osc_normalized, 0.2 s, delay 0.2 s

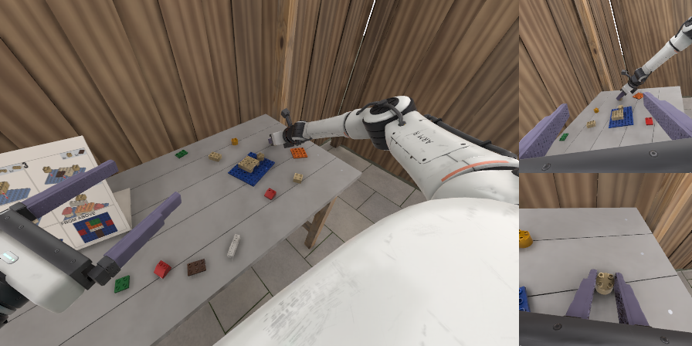R 715 -513 23, 75 -16 -64, -21 -98 0, 30. L 425 7 315, 54 -83 -14, -84 -53 -14, 128. Base. Camera 137 -45 560, 58 -39 -72, -55 -83 0

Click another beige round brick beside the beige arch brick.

[-0.009, 0.020, 0.125, 0.000, 0.000, 0.000, 1.00, 0.000, 0.000, 0.000, 0.000, 0.000, 0.000, -1.00, 0.000, 0.000, 0.000]
